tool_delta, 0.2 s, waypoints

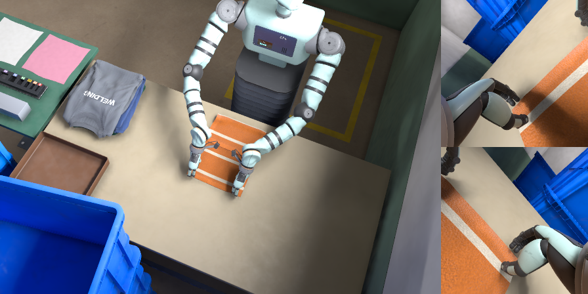R -29 1845 862, 0 100 0, -38 0 -93, 29, tips 12 19 104, 18 60 105, 3 61 106. L 162 1844 779, 0 100 0, 37 0 93, 29, tips 13 -19 105, 17 -60 106, 4 -60 106. Base. Camera 2671, 4 88 47, 100 -5 0

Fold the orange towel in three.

R500502507499500499501t500500500i500500500m500500500 L501499508500500500500t500500500m500500500 B500500500
